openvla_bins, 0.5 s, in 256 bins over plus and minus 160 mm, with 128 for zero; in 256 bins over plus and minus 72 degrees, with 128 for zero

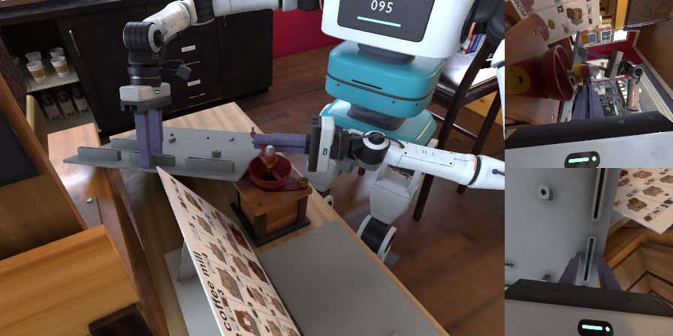R -230 -21 766, -2 95 32, -24 30 -92, 38. L 16 -62 786, -99 -6 12, -4 -75 -66, 4. Base. Camera 1455, -3 -75 -66

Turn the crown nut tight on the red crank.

128 128 128 128 128 128 1 128 128 128 128 128 128 0 128 128 128
